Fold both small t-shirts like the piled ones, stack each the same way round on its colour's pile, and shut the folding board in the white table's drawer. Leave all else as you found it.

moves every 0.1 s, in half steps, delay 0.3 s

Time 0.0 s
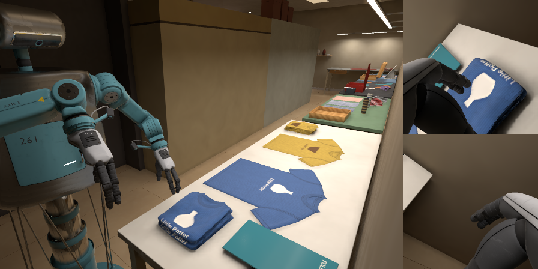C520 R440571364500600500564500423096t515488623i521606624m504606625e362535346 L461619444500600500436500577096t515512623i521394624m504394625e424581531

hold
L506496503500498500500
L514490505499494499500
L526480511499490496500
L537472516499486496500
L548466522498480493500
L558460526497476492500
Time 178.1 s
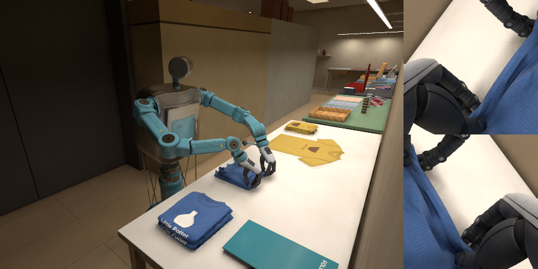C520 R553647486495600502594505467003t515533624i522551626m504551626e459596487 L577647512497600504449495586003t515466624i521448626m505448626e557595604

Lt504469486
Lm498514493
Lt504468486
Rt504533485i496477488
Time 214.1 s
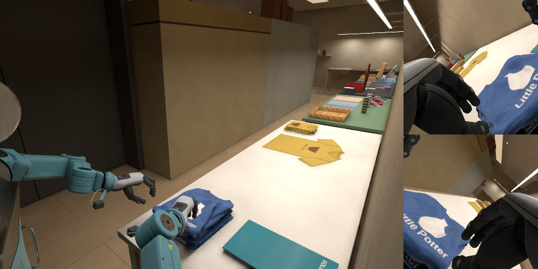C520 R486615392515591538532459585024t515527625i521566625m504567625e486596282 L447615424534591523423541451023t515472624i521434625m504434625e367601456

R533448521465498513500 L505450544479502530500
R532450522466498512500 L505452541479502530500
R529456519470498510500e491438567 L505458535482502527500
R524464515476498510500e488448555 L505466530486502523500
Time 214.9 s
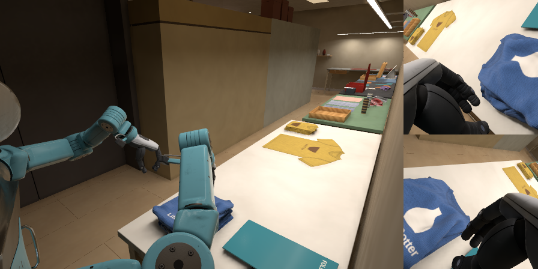C520 R497597398498600495532506594024t515527625i521566625m504567625e487569309 L448597439495600497414494449023t515472624i521434625m504434625e374583460

hold
hold
L500500500
hold
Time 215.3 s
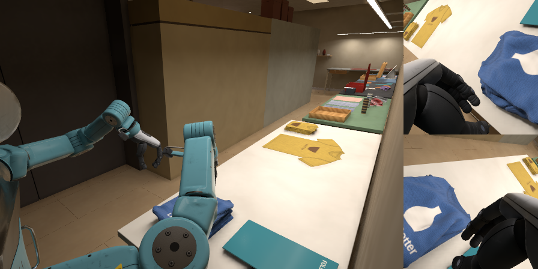C520 R498596399497600492532508594024t515527625i521566625m504567625e486567311 L448596439493600495415491449023t515472624i521434625m504434625e374581460

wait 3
Le489478506
Le479458510
Le476450510
Le478454509
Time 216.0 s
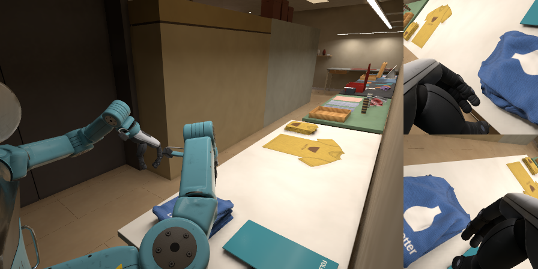C520 R498596399497600492532508594024t515527625i521566625m504567625e486567311 L448596439493600495415491449023t515472624i521434625m504434625e373579460

Le480454506
Le483454503
R500498500 Lt500504500i500496500m500497500e482454502
L499504504500502497500t500509500i500491500m500491500
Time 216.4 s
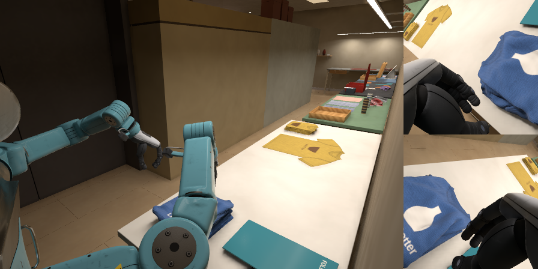C520 R498596399497600492532508594024t515527625i521566625m504567625e486567311 L448596440493600496415491449023t515472624i521434625m504434625e369569462

L497508509503506491500t500513500i500487500m500487500
L496516516504510487500
L498520520505512483500
L496526524507514479500
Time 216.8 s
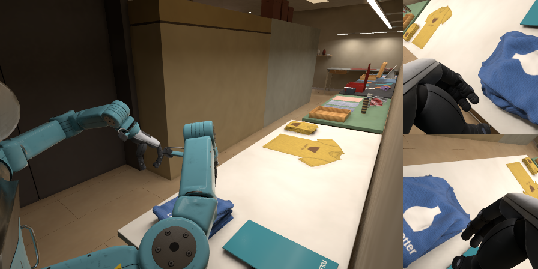C520 R498596399497600492532508594024t515527625i521566625m504567625e486567311 L448597440495600497413494450039t515480624i521426625m504426625e365564463

L495530528508518474500
L495532531509520473500
L495532531509520473500
L495532528509518473500
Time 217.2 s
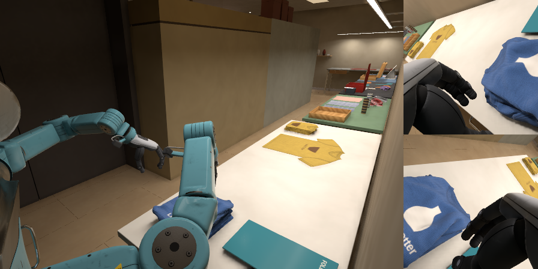C520 R498596399497600492532508594024t515527625i521566625m504567625e486567311 L447602446510599501409510460050t515486624i521421625m504420625e353569464

L495534528509518473500
L496534530508520474500
L499532530508520474500
L502530527508520472500
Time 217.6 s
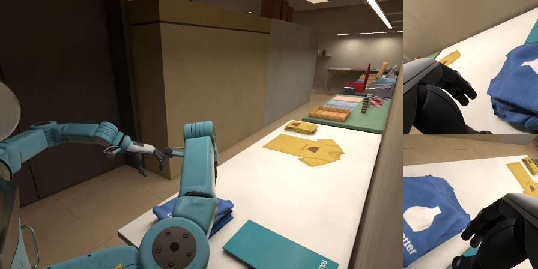C520 R498596399497600492532508594024t515527625i521566625m504567625e486567311 L447609452530595505408531475050t515486624i521420625m504420625e340574463

L508530524508520472500
L517532522504520473500
L527534524498520473500
L534534522498520473500
